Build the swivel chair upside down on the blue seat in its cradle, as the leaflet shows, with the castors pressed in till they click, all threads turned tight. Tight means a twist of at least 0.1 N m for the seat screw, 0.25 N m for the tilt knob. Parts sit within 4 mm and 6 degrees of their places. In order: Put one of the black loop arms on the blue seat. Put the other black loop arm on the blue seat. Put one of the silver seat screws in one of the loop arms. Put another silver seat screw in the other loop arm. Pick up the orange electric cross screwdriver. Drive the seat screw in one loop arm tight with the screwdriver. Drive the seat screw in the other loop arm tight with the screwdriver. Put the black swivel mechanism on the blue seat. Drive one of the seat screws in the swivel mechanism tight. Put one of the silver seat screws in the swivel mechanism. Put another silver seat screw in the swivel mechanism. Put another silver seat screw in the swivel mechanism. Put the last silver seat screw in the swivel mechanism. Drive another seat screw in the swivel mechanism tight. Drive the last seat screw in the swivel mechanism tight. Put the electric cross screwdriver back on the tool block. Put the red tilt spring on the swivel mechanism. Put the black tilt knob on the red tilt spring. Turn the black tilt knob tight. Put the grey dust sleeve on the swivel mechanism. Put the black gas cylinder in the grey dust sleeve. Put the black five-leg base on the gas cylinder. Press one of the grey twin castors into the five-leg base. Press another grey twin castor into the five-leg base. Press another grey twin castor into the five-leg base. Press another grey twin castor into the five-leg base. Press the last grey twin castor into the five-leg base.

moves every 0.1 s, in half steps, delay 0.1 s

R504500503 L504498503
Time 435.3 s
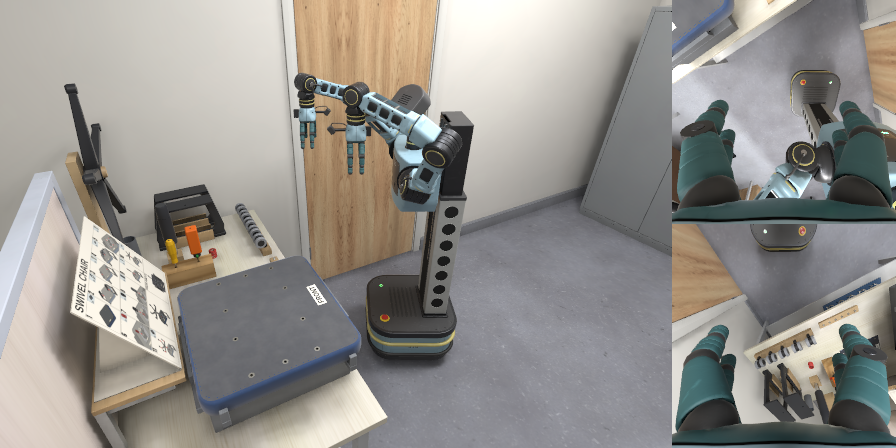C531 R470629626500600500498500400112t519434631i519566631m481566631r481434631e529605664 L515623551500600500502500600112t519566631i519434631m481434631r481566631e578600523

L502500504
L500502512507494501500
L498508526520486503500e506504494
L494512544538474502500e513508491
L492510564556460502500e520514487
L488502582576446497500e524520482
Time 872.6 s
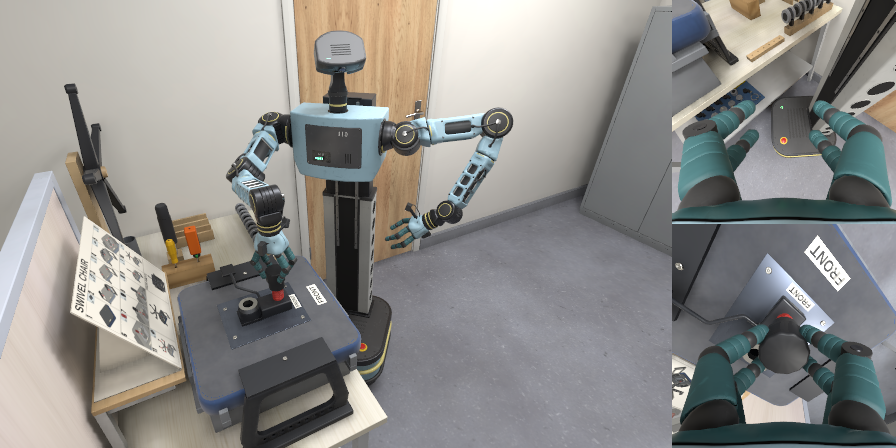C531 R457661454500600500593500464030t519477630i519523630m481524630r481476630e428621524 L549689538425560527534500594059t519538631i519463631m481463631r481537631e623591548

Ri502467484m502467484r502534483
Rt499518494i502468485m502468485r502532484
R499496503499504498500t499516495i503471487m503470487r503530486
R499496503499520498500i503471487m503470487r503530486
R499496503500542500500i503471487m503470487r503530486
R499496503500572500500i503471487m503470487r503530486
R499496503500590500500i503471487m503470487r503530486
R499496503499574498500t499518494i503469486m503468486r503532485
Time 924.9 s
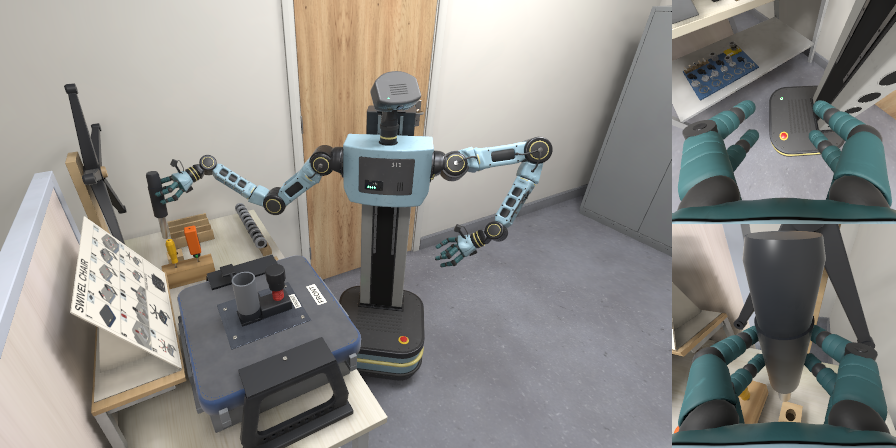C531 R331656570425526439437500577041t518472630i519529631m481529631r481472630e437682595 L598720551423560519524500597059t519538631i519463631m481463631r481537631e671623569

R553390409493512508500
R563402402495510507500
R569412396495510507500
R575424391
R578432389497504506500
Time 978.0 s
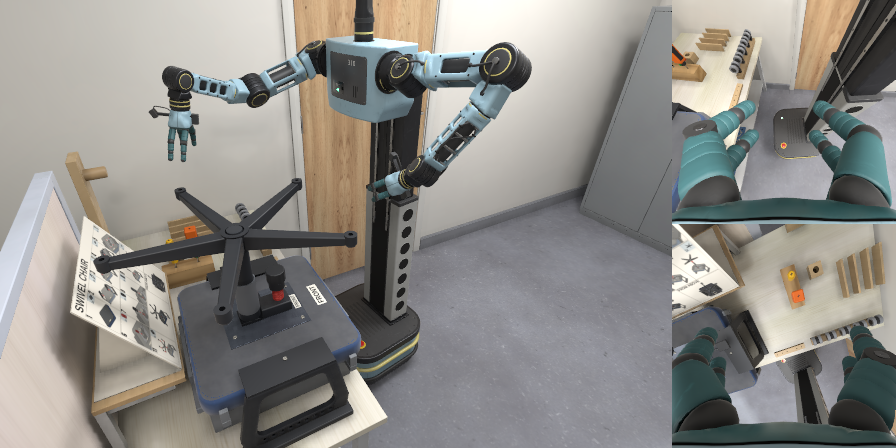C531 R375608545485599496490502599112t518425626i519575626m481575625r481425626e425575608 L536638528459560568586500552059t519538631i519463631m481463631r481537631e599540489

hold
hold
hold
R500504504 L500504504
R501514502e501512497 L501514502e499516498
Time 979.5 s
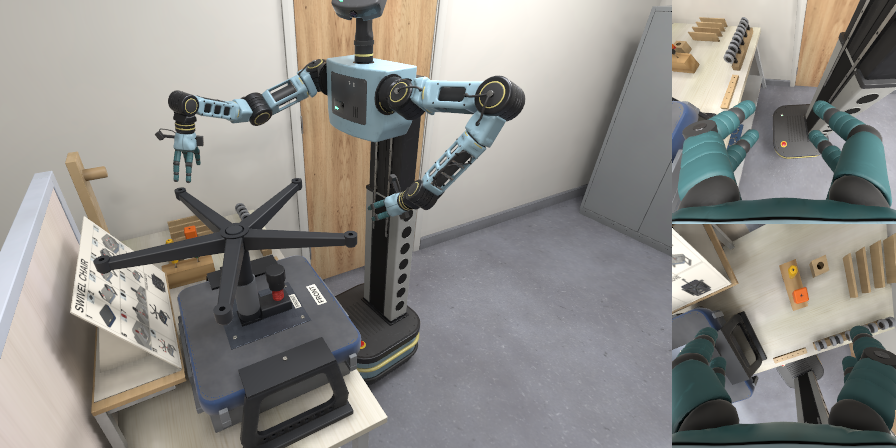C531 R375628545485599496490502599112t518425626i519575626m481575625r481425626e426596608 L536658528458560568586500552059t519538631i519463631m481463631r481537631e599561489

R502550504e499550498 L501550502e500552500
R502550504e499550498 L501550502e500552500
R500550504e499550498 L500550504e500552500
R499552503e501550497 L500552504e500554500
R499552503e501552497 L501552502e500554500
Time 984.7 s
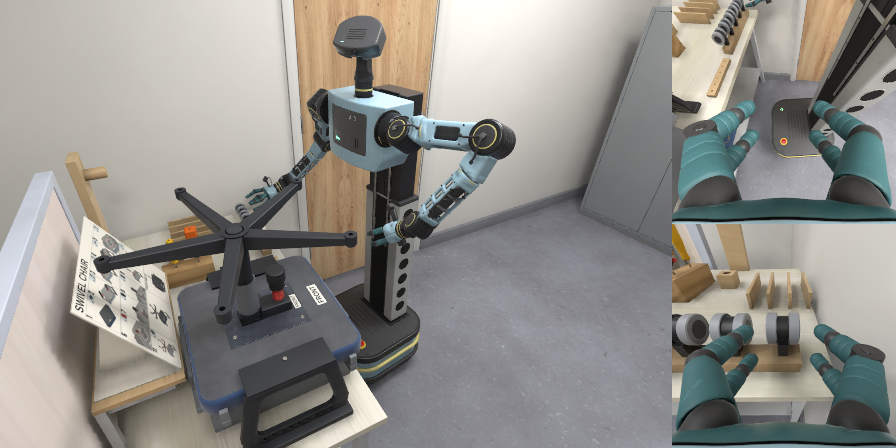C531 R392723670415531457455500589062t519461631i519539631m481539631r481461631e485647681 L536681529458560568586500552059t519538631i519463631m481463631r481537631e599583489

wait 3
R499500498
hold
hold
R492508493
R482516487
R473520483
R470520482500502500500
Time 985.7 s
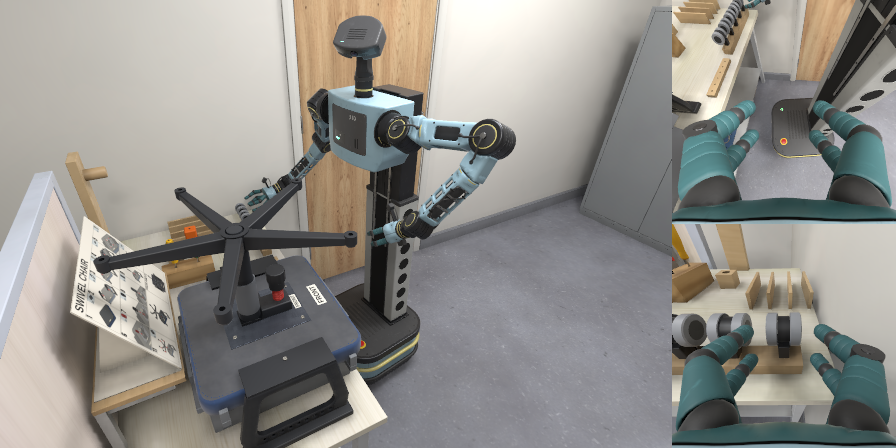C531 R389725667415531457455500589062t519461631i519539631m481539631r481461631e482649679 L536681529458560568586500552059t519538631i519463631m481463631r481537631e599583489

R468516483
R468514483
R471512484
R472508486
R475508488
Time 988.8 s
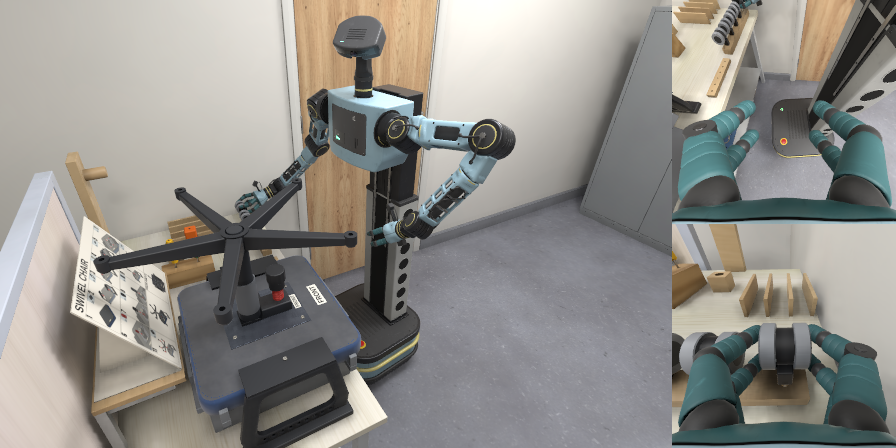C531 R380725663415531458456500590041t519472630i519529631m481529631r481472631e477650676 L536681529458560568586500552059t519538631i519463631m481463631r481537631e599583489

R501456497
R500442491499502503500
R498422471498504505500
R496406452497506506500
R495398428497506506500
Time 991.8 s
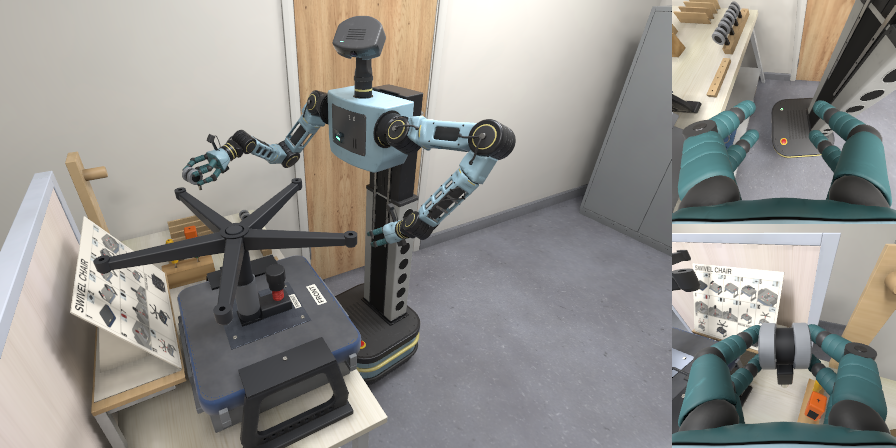C531 R380625537439527425422500563041t519472630i519529631m481529631r481472631e441649641 L536681528458560568586500552059t519538631i519463631m481463631r481537631e599583489

R515420382500464500500
R515420382500462500500
R518420383499460498500
R518422383499458498500
R520426386499454498500
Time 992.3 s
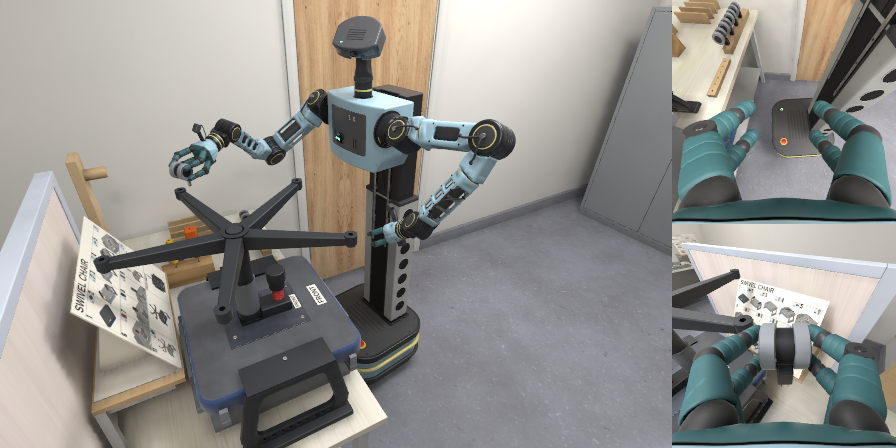C531 R384609511461528412408500540041t519472630i519529631m481529631r481472631e430636622 L536681528458560568586500552059t519538631i519463631m481463631r481537631e599583490

R519430394498450501500
R519438405497450499500
R518448420496450500500
R514462438496452500500
R510474456496456500500
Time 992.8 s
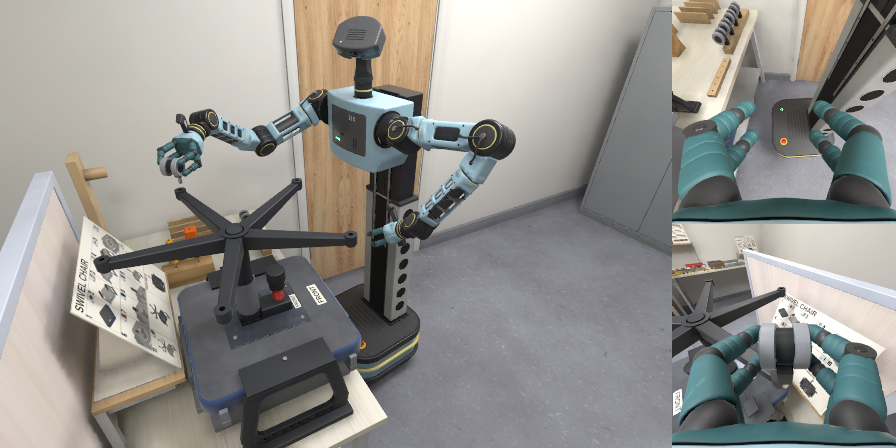C531 R388599493494528404400499506041t519472630i519529631m481529631r481472631e427620605 L536681528458560568586500552059t519538631i519463631m481463631r481537631e599583490

R506484474496462500500
R504492486497470499500
R502498495497478499500
R502500499497486499500
hold
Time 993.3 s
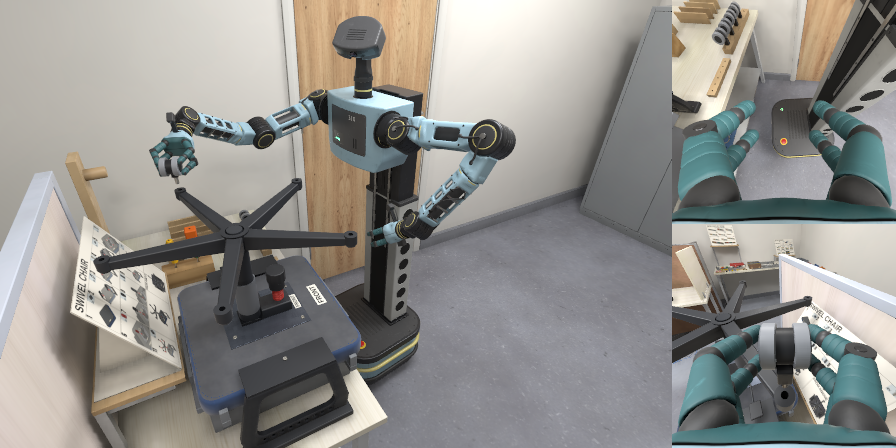C531 R389598489512527404401500488041t519472630i519529631m481529631r481472631e428610598 L536681528458560568586500552059t519538631i519463631m481463631r481537631e599583490

hold
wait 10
R501498506
R502496508
hold
hold
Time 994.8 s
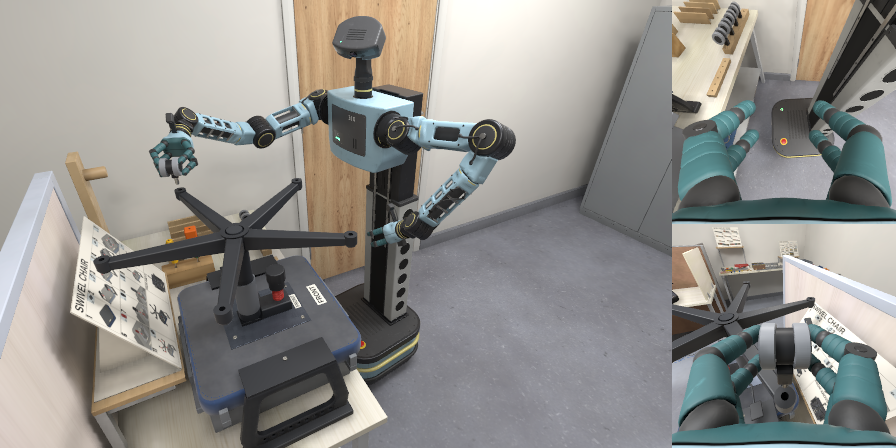C531 R389598490513526404401500487041t519472630i519529631m481529631r481472631e428611598 L536681528458560568586500552059t519538631i519463631m481463631r481537631e599583490

hold
hold
R499506507502500499500
R500512512
R499518514504500498500
R501518513
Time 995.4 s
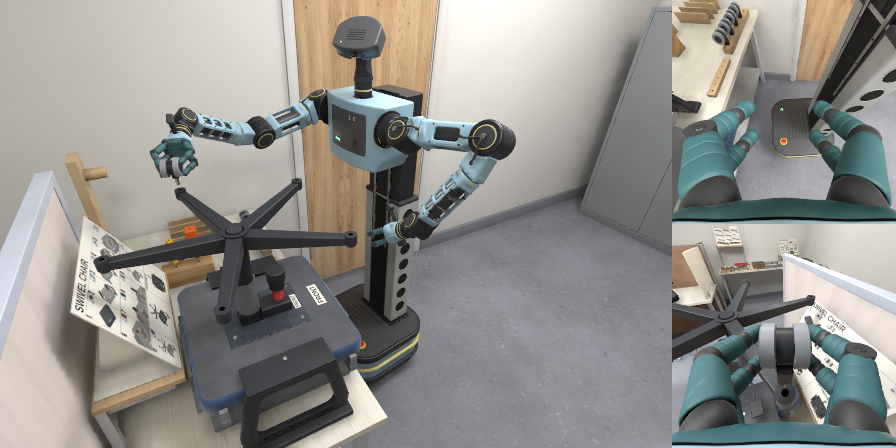C531 R389600491513527405401501487041t519472630i519529631m481529631r481472631e428612599 L536681528458560568586500552059t519538631i519463631m481463631r481537631e599583490

R500516509
R499514507502500499500
R501514506
R501512506
R502512504
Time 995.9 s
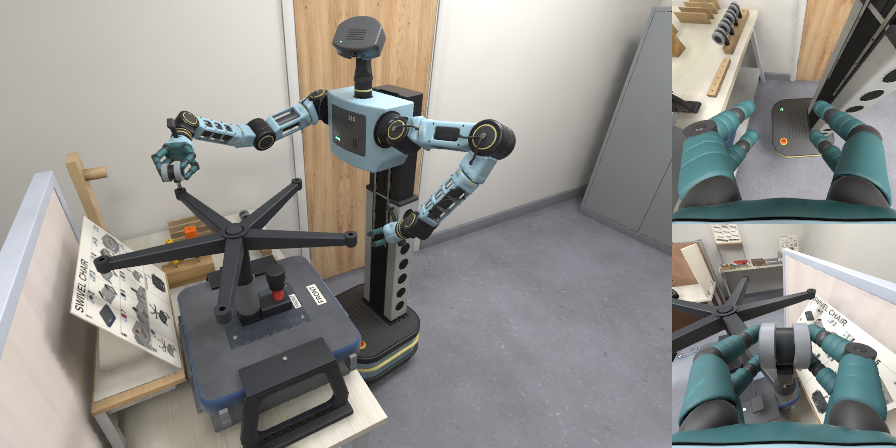C531 R389603492513528405401501487041t519472630i519529631m481529631r481472631e428614600 L536681528458560568586500552059t519538631i519463631m481463631r481537631e599583490

R502512504
R502516504
R502518504
R498520505499500498500
R498520508498500496500
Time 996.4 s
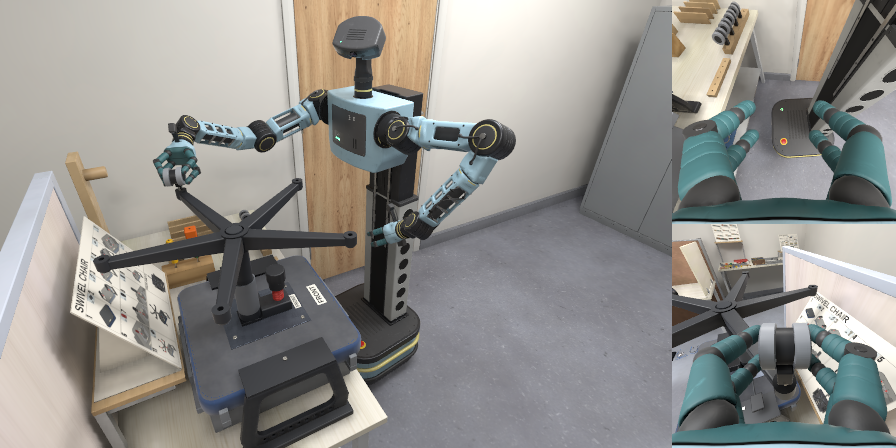C531 R389607492513528405401502487041t519472630i519529631m481529631r481472631e428616600 L536681528458560568586500552059t519538631i519463631m481463631r481537631e599583490

R494518510495500496500t500527491r500541480
R493518513495500496500
R493518513495500496500
R493518513495500496500
R496516509
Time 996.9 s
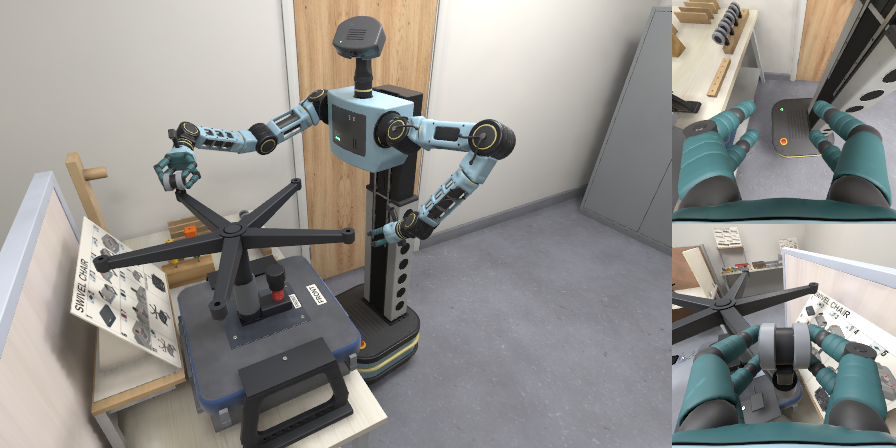C531 R388611493514525404401504487041t519472630i519529631m481529631r481472631e429618601 L536681528458560568586500552059t519538631i519463631m481463631r481537631e599583490

R497516506496500497500
R498512505
hold
hold
hold
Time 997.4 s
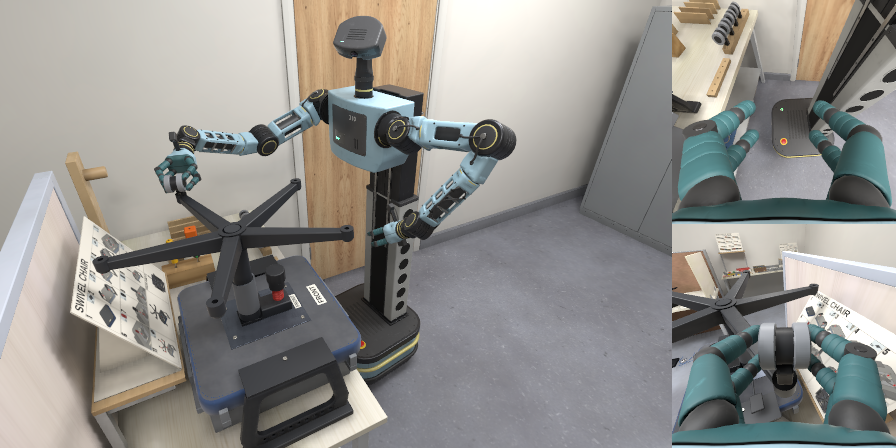C531 R387612494514523404401504487041t519472630i519529631m481529631r481472631e429620601 L536681528458560568586500552059t519538631i519463631m481463631r481537631e599583489

R499510503
R499512503
R499516503
R499520503
R499522503
R498522501
Rt500528489r500542479
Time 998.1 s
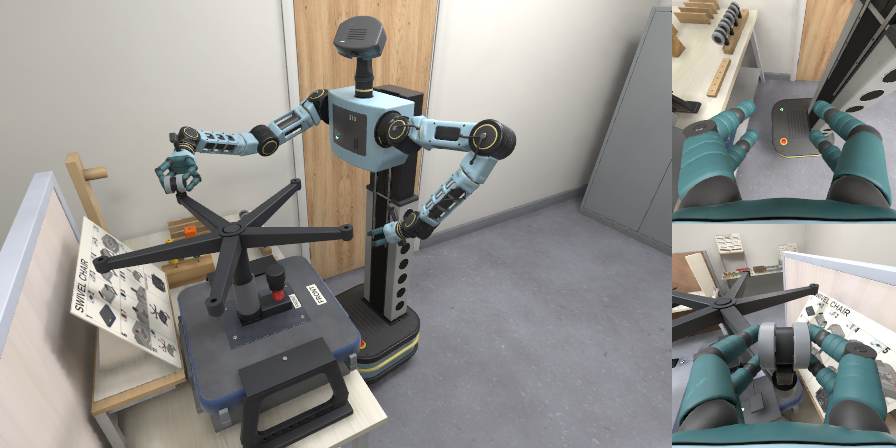C531 R387613494514523404401504487041t519472630i519529631m481529631r481472631e430620601 L536681529458560568586500552059t519538631i519463631m481463631r481537631e599583489

hold
hold
R497520499
hold
hold
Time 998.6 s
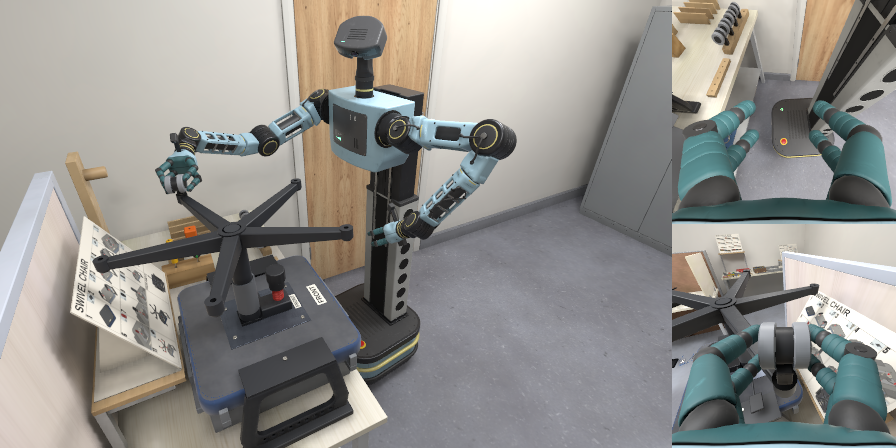C531 R388613494514522403401504487041t519472630i519529631m481529631r481472631e430620601 L536681529458560568586501552059t519538631i519463631m481463631r481537631e599583489

R497522499
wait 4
R497516499
R497508499
R497500499
R499492498
R502486495505500502500
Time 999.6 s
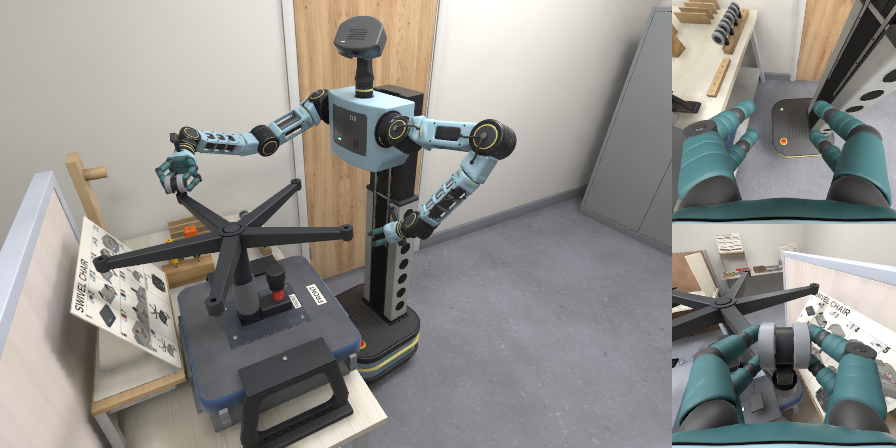C531 R388613494514523404401504487041t519472630i519529631m481529631r481472631e429620601 L536681528458560568586500552059t519538631i519463631m481463631r481537631e599583489

R506480494506500503500
R508476493507500505500
R511474496506500506500
R513476495505500504500
R511478496504500503500
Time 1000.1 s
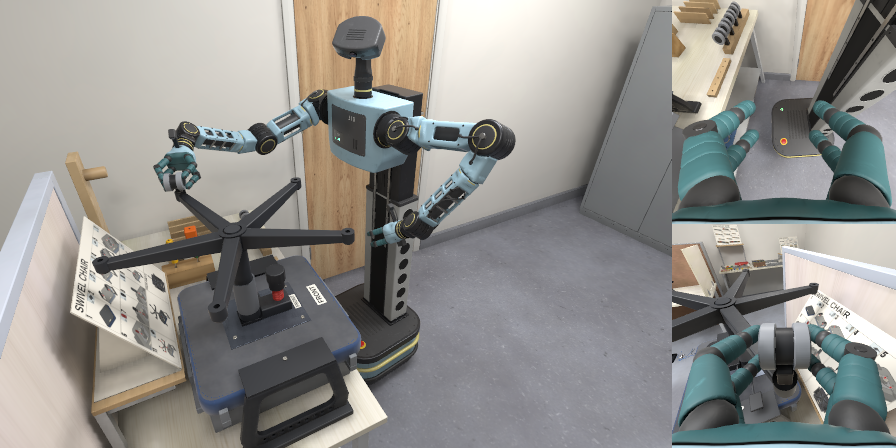C531 R389609492513528405401501487041t519472630i519529631m481529631r481472631e429617600 L536681528458560568586500552059t519538631i519463631m481463631r481537631e599583490

R508480498504500503500
R505482502
R504486503503500501500
hold
hold
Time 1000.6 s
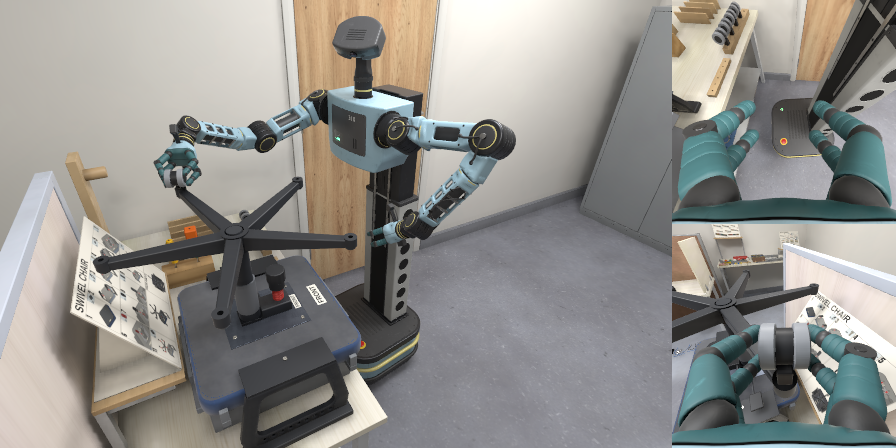C531 R390606490513530406401500487041t519472630i519529631m481529631r481472631e429615599 L536681528458560568586500552059t519538631i519463631m481463631r481537631e599583490

hold
hold
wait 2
R499502510496500497500t500515496i500477493m500476493r500523493
R495508512495500496500t500499500i500499500m500501500r500501500
R495512512t500498500i500502500m500502500r500498500
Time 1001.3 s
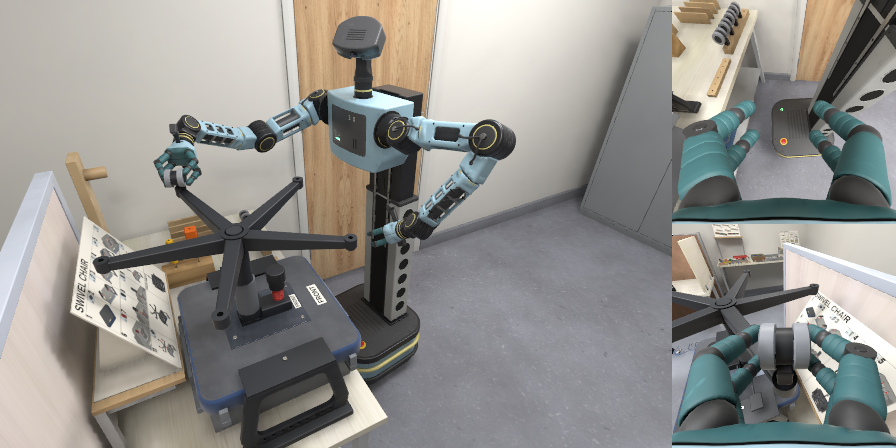C531 R390607491513529405401500487042t518471630i519530631m481530631r481471631e429615599 L536681528458560568586500552059t519538631i519463631m481463631r481537631e599583490

R496512509t500496500i500504500m500504500r500496500
Rt500491500i500509500m500509500r500490500
R500504504499500498500t500490501i500509500m500509500r500490500
Rt500494501i500506500m500506500r500493500
Rm500502500r500498500
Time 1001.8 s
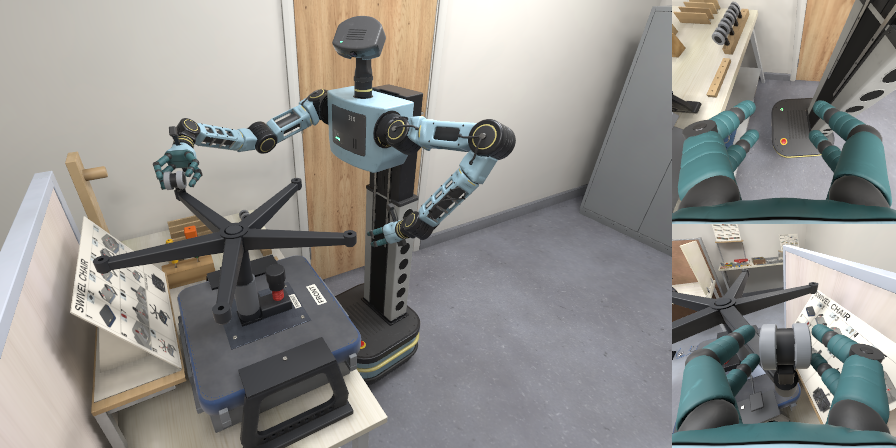C531 R389608492513528405401501487062t518460631i519539631m481539631r481461631e429616600 L536681528458560568586500552059t519538631i519463631m481463631r481537631e599583490

hold
R500498504
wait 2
R498488522e490500519
R497480540
R495470557
R494470565500502500500
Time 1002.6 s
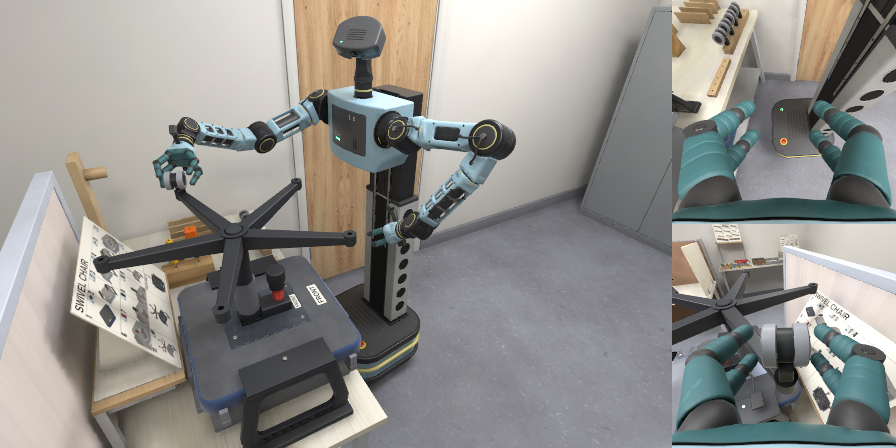C531 R388606495513528405401502487062t518461631i519539631m481539631r481461631e427618604 L536681528458560568586500552059t519538631i519463631m481463631r481537631e599583490

R494484572496506500500
R497504582490512499500
R498532597487518498500
R501556611488518500500
R504574619488518500500
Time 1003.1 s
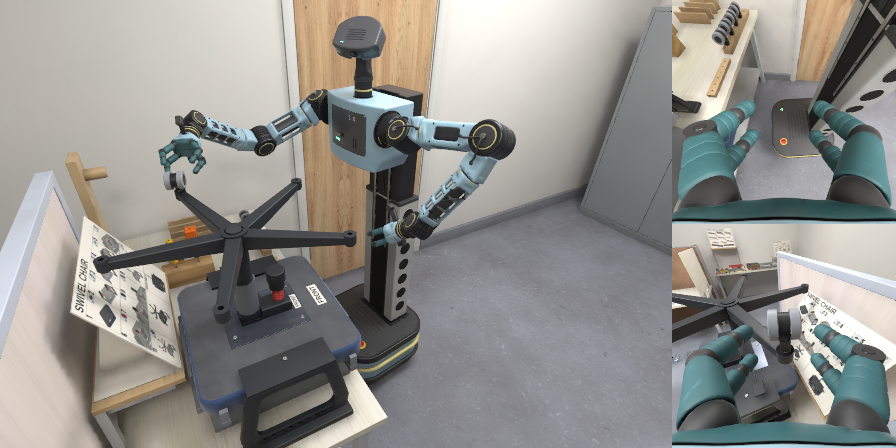C531 R387606511505524403400502495062t518461631i519539631m481539631r481461631e427630621 L536681528458560568586500552059t519538631i519463631m481463631r481537631e599583490

R506582620491516500500
R507588617494516501500
R509588616496514500500
R509590616496514500500
R509590616496514500500
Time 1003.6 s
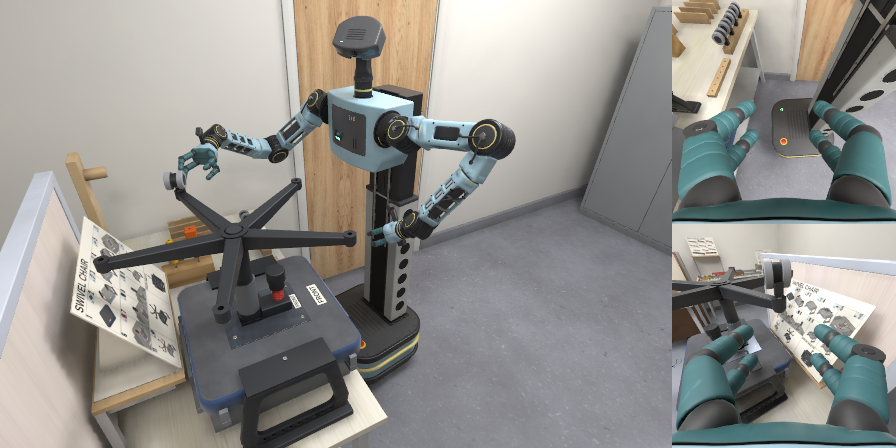C531 R388623534493518402400501507062t518461631i519539631m481539631r481461631e438645645 L536681528458560568586500552059t519538631i519463631m481463631r481537631e599583489

R510592613498516501500
R510592613498516501500
R511592612498516501500
R512592614498516501500
R512592614500518500500
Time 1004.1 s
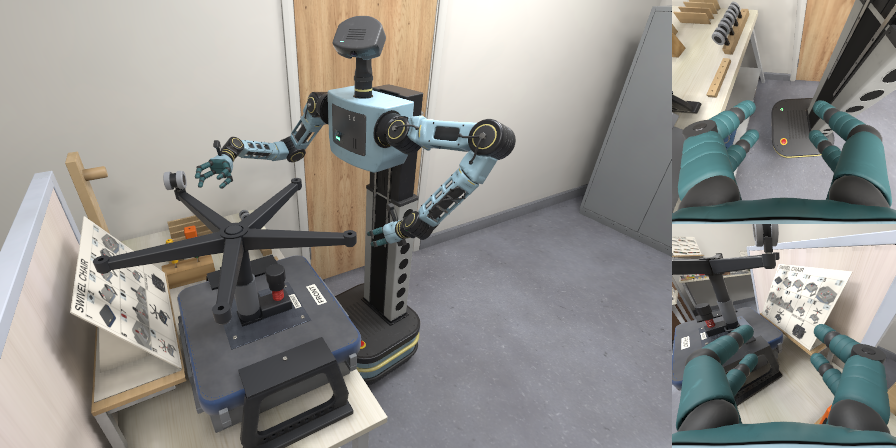C531 R390642557482516403402501518062t518461631i519539631m481539631r481461631e456652663 L536681528458560568586500552059t519538631i519463631m481463631r481537631e599583489

R512594614500518500500
R512594614502518499500
R514594613502518499500
R514594613503520501500
R514594613503520501500
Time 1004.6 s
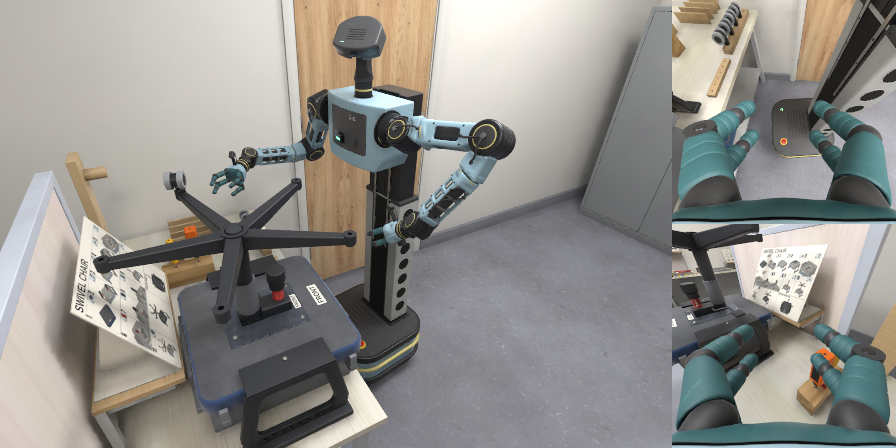C531 R392660580471516406405501530062t518461631i519539631m481539631r481461631e476654671 L536681529458560568586500552059t519538631i519463631m481463631r481537631e599583489

R517596614503520501500
R517596614502522499500
R517596614502522499500
R517596614504524498500
R519596613504524498500
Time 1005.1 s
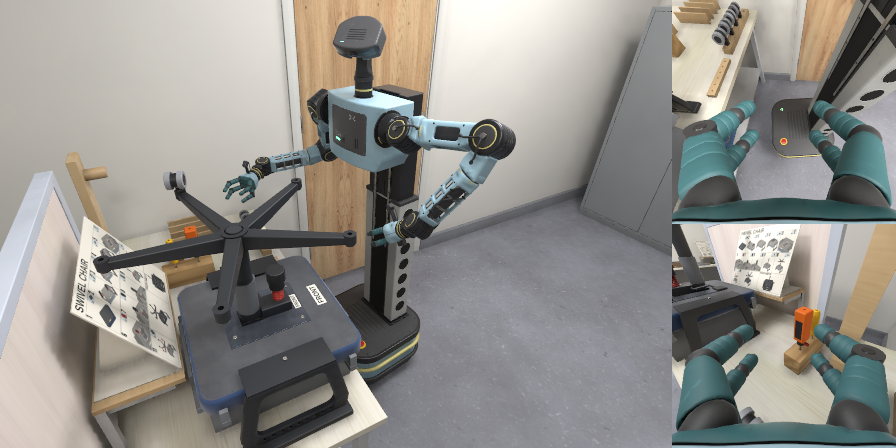C531 R395679603457517411410501543062t518461631i519539631m481539631r481461631e492655669 L536681529458560568586500552059t519538631i519463631m481463631r481537631e599583489

R519594613504526498500
R520594612504528498500
R519596610505530497500
R519596610505530497500
R519596610505532497500
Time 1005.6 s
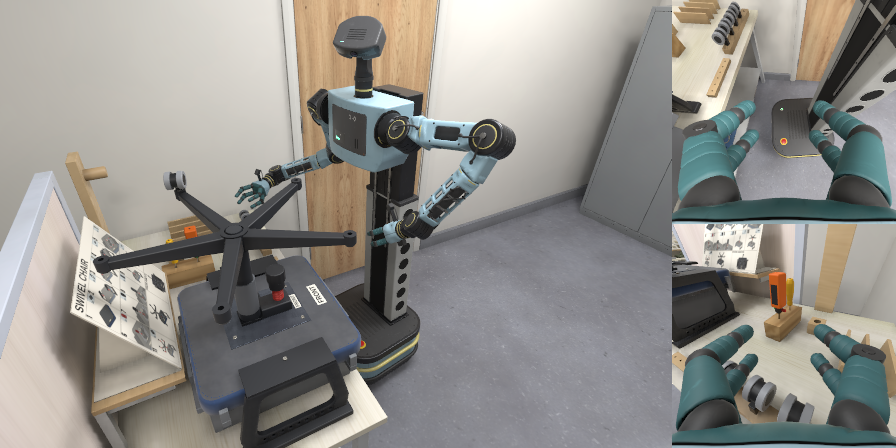C531 R398698626442520421419501559062t518461631i519539631m481539631r481461631e500656664 L536681529458560568586500552059t519538631i519463631m481463631r481537631e599583489

R518596609506538494500
R516596605506542494500
R513586591507544492500
R511574574505544493500
R506554549505540493500
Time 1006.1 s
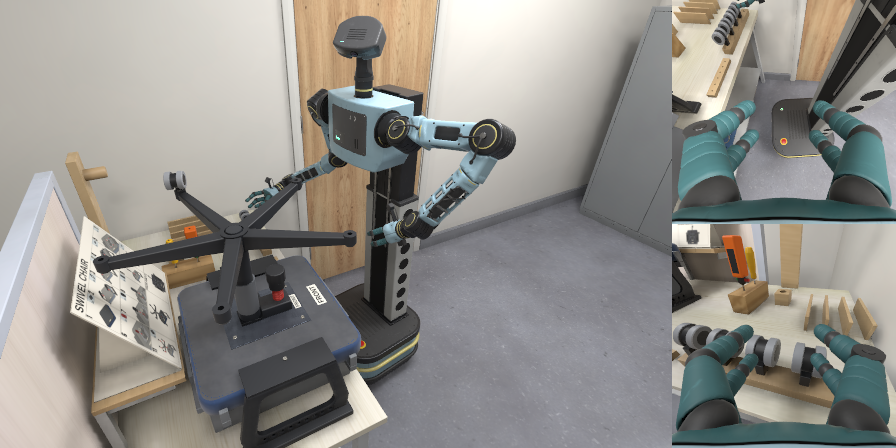C531 R401716647424524439437500578062t518461631i519539631m481539631r481461631e500659658 L536681529458560568586500552059t519538631i519463631m481463631r481537631e599583489

R502538529506534494500
R499522514504526495500
R498512505503518496500
hold
hold
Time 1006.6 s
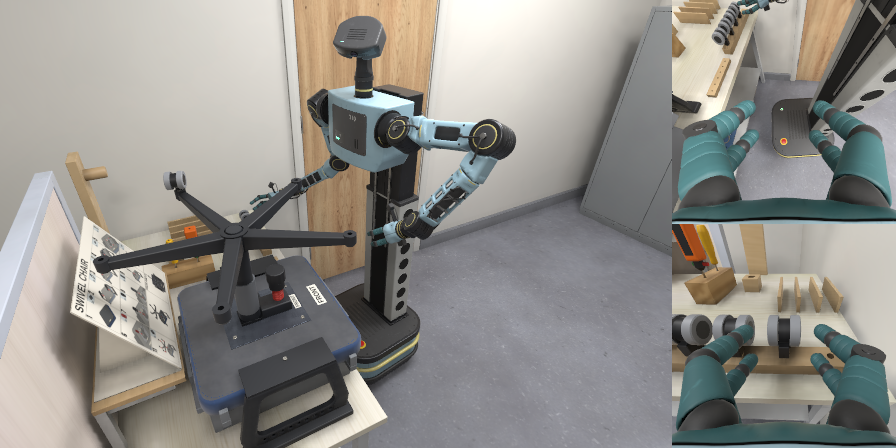C531 R401723652415528456454500589062t518461631i519539631m481539631r481461631e502660653 L536681529458560568586500552059t519538631i519463631m481463631r481537631e599583489

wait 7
R499502498
hold
hold
hold
R490508494
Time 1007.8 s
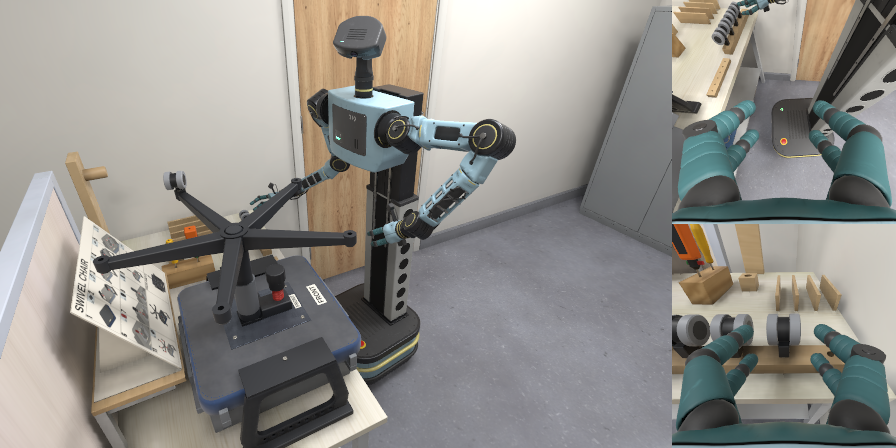C531 R401723652414528457455500589062t518461631i519539631m481539631r481461631e502660652 L536681529458560568586500552059t519538631i519463631m481463631r481537631e599583489

R480516488500502500500e478506498
R471520484
R468520483
R468518483500502500500
R468514483
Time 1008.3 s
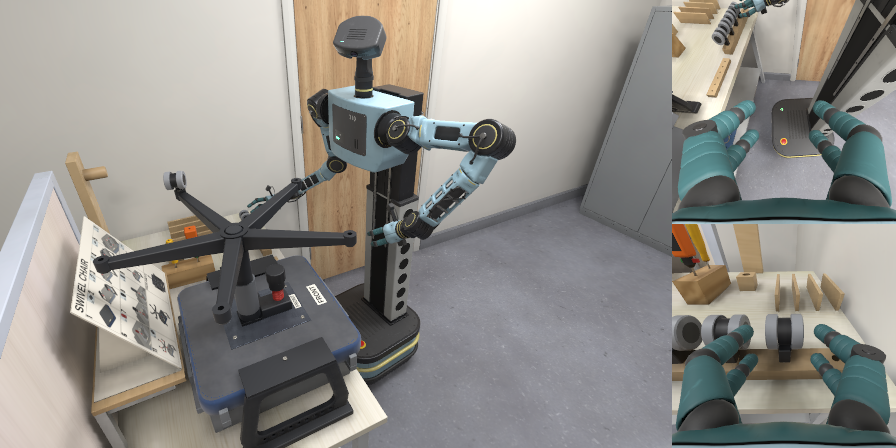C531 R395726649414528458456500590062t518461631i519539631m481539631r481461631e497662651 L536681529458560568586500552059t519538631i519463631m481463631r481537631e599583489

R470512487
R473510488
R475508488
R479506491
R485502494
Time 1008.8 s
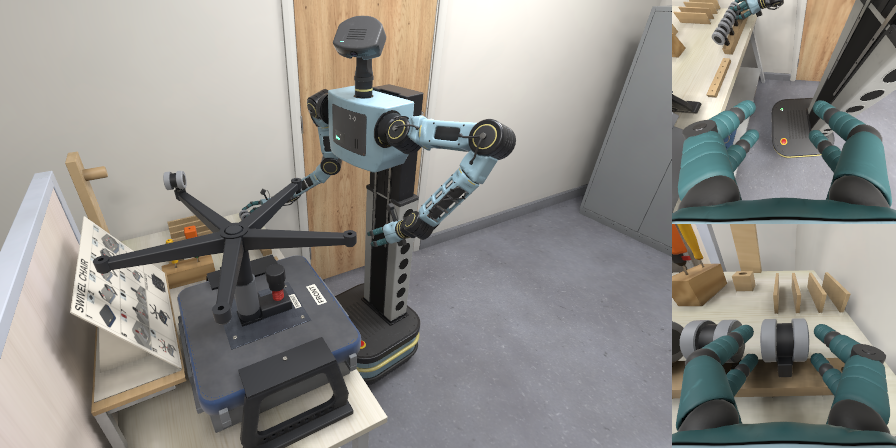C531 R390728646414528458456500590062t518461631i519539631m481539631r481461631e491663650 L536681529458560568586500552059t519538631i519463631m481463631r481537631e599583489

hold
hold
hold
Rt500506500i500494500m500494500r500506500
Rt500512500i500488500m500488500r500512500
Rt500512500i500488500m500488500r500512500
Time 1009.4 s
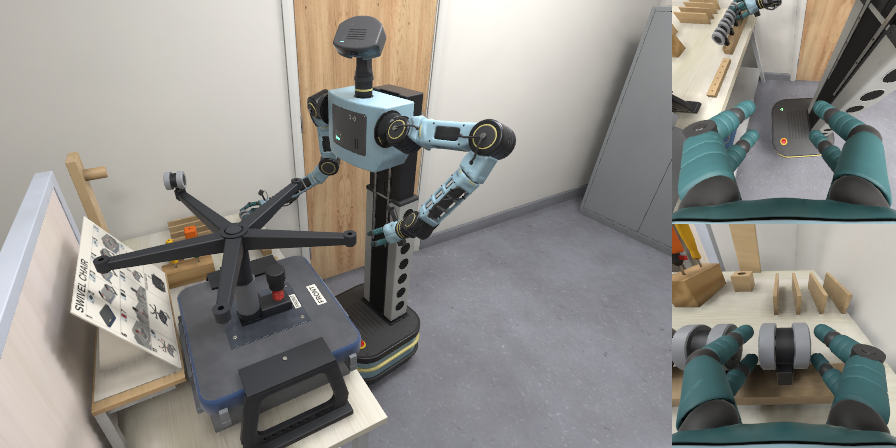C531 R389729646414528458456500590057t518464631i519537631m481537631r481463631e490663650 L536681529458560568586500552059t519538631i519463631m481463631r481537631e599583489

Rt500503499i500495499m500495499r500505499
Rt500512497i500481495m500481495r500519495
Rt500523492i500465486m500465486r500534486
Rt500530488i500457479m500456479r500543479
Rm500457479
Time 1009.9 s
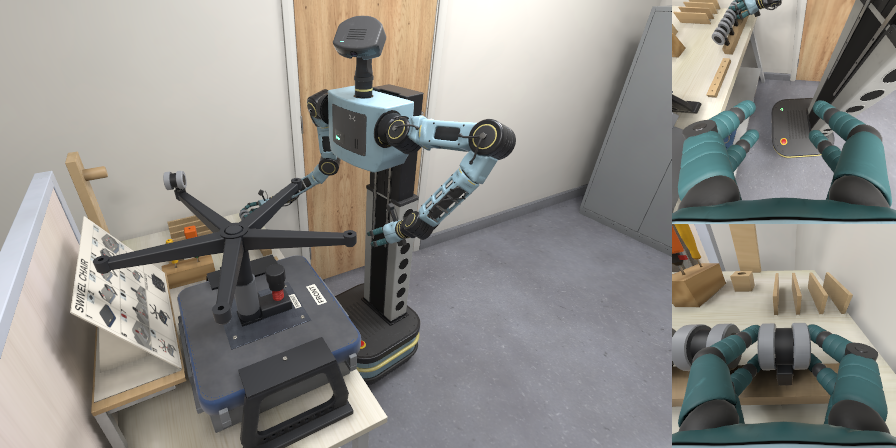C531 R389729646414528458456500590041t518472630i519529631m481529631r481472631e490663650 L536681529458560568586500552059t519538631i519463631m481463631r481537631e599583489

Rt500528489
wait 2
R500492500
R500484500
R500478500
R501474502
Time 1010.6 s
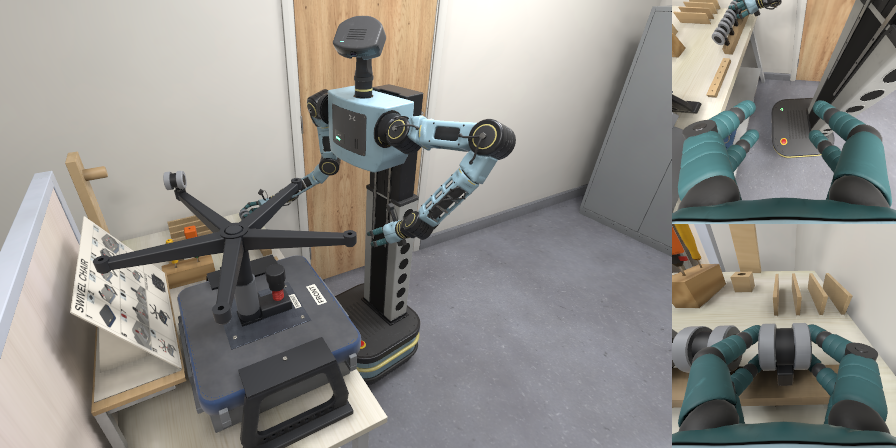C531 R389727646414528458456500590041t518472630i519529631m481529631r481472631e492663650 L536681529458560568586500552059t519538631i519463631m481463631r481537631e599583489

R501472502
R501470502
R500462500500502500500
R501450497501504502500
R502428487497508504500
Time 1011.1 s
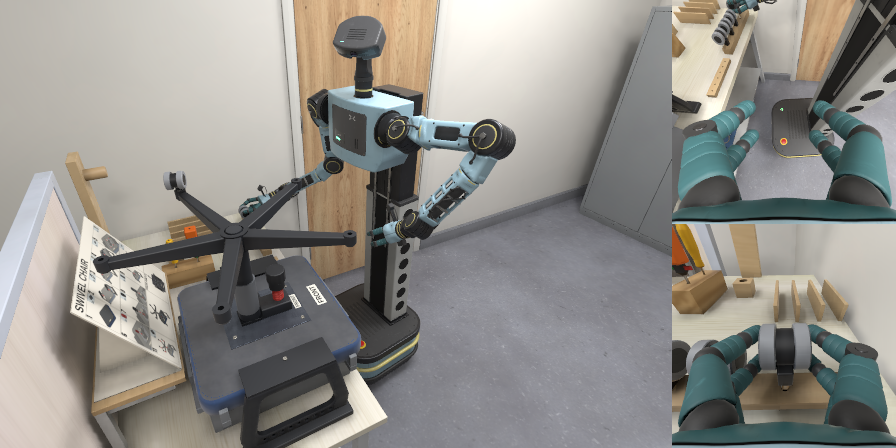C531 R389721646414529459457500590041t518472630i519529631m481529631r481472631e497661652 L536681529458560568586500552059t519538631i519463631m481463631r481537631e599583489

R505408477497512506500e563482507
R507396455497514506500
R511396437498516508500
R511408428496516509500
R511424428496514509500
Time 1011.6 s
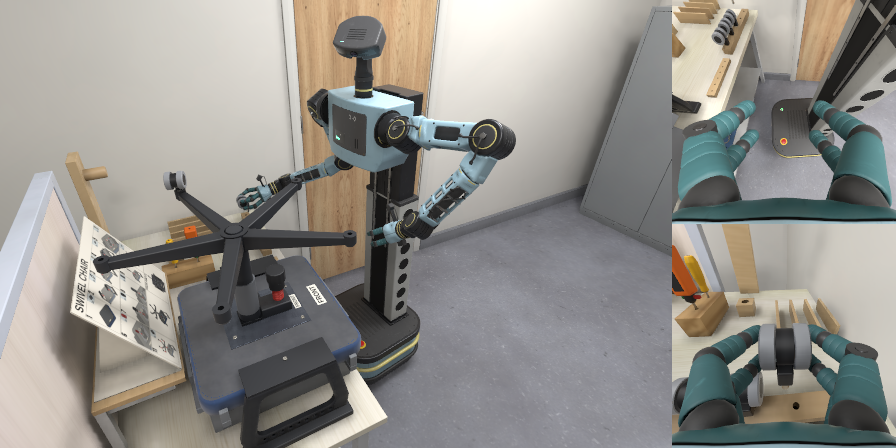C531 R390701636409525468466500594041t518472630i519529631m481529631r481472631e511657652 L536681529458560568586500552059t519538631i519463631m481463631r481537631e599583489

R509446441497510506500
R506464456498508505500
R503480473
hold
hold
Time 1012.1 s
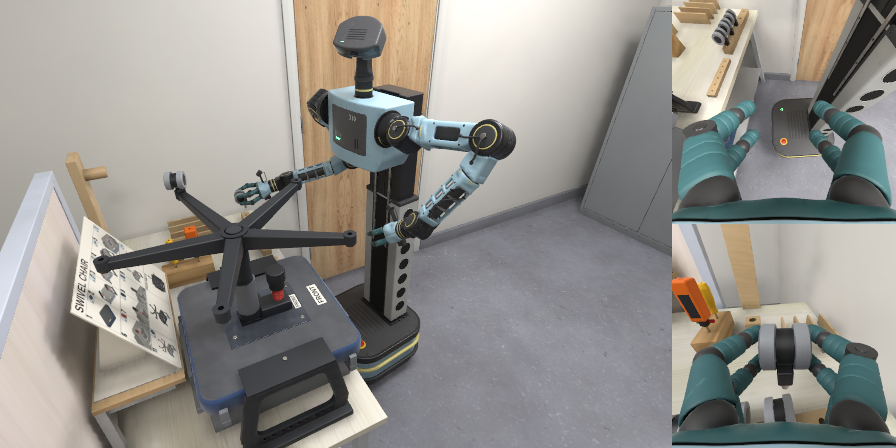C531 R392693628406522473472500596041t518472630i519529631m481529631r481472631e515656650 L536681528458560568586500552059t519538631i519463631m481463631r481537631e599583489

hold
hold
R499500503
B499504500
B498511501
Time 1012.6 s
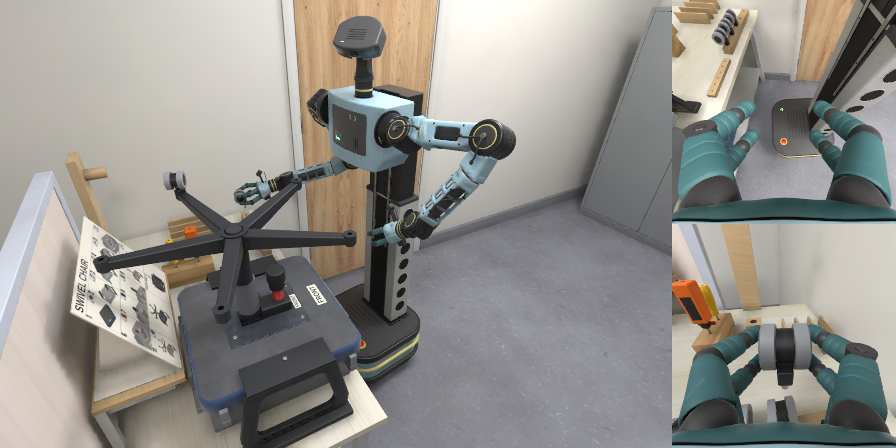C531 R392693627406522473472500596041t518472630i519529631m481529631r481472631e515656649 L536681528459560568586500552059t519538631i519463631m481463631r481537631e600583489

L502500499 B496518503
B495526504
B493533505
B492540506
Rt500527490i500457479 B490546507
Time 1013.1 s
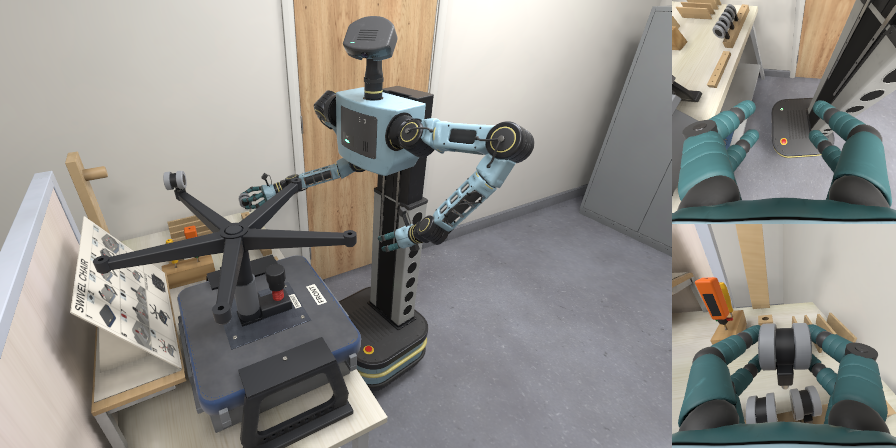C531 R404693613407522471470500595041t518472630i519529631m481529631r481472631e525656638 L550681516457560567585500553059t519538631i519463631m481463631r481537631e612583480

B489551507
B489555508
B488559509
B487562509
B486564509
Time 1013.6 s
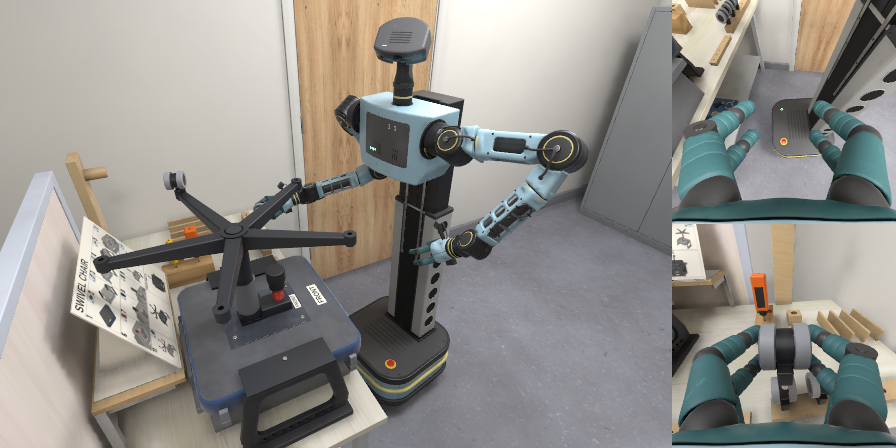C531 R424693590408522468467500595041t518472630i519529631m481529631r481472631e547656617 L573681498455560566583500556059t519538631i519463631m481463631r481537631e638583461

B486565510
B486566510
B487565510
B487563509
B487560509
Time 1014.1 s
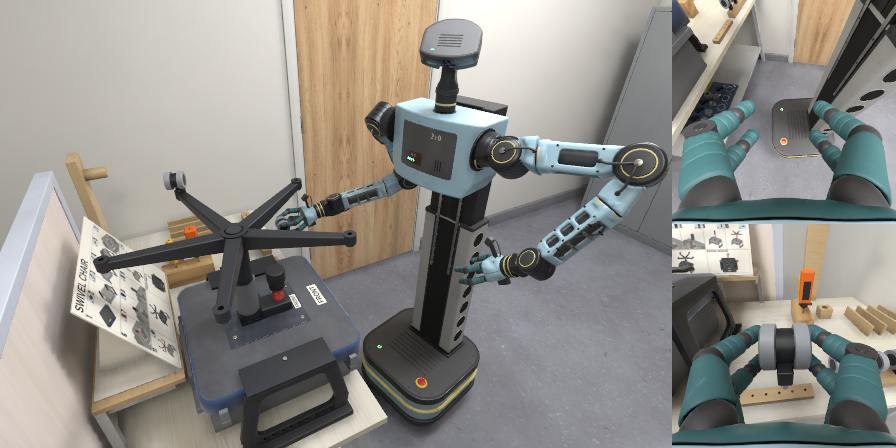C531 R454693559409521465464500593041t518472630i519529631m481529631r481472631e572656594 L606681473453560564581500559059t519538631i519463631m481463631r481537631e669583441

B488557508
B489553508
B490547507
B491541506
B493535505
